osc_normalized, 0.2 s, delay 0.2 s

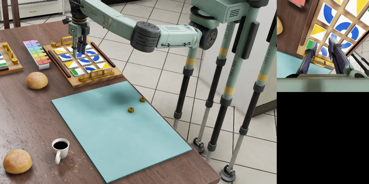R 659 -302 95, 1 0 -100, -91 -41 -1, 34. Base. Camera 1369 1023 986, -51 -63 -59, -82 57 11

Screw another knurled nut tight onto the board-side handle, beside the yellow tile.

[-0.029, 0.251, -0.003, -0.005, 0.002, 0.237, 0.44, 0.000, 0.000, 0.000]
